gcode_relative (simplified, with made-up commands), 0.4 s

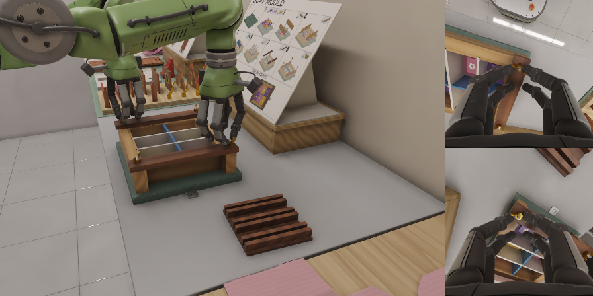R 598 -94 99, 0 0 -100, -84 -54 0, 14, tips 18 -15 147, 18 15 147, -18 14 146, -18 -14 146. L 432 114 99, 0 -1 -100, -27 96 0, 14, tips 18 15 147, 18 -15 147, -18 -14 147, -18 14 147. Base. Camera 351 -714 407, 33 83 -45, 93 -37 -1

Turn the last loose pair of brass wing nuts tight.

T1 G91 G1 X13.8 Y0.3 Z-0.7 A-0.1 B0.2 C-47.5 S11.7
T1 M100 (thumb) 0.4 0.5 0.9
T2 G91 G1 X-2.4 Y-14.0 Z0.1 A0.3 B0.0 C-44.8 S12.2
